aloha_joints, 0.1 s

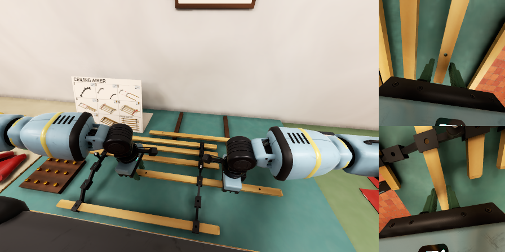R joints 108 30 -105 118 79 -77 0, 382 -95 67, -1 1 -100, 100 -1 -1, 23. L joints 117 56 -116 125 80 -70 -20, 383 248 67, -1 -1 -100, -100 0 1, 36. Torso joints 445. Base. Head 8 44. Camera 173 11 562, 71 10 -69, 14 -99 0
[2.037, 0.971, -2.029, 2.181, 1.389, -1.217, -0.342, 0.33, 1.878, 0.526, -1.827, 2.061, 1.373, -1.338, 0.001, 0.21, 0.445, 0.000, 0.000, 0.000, 0.139, 0.767]

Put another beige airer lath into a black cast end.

[2.037, 0.971, -2.029, 2.181, 1.389, -1.217, -0.343, 0.00, 1.880, 0.519, -1.829, 2.058, 1.373, -1.345, 0.005, 0.30, 0.445, 0.000, 0.000, 0.000, 0.142, 0.765]
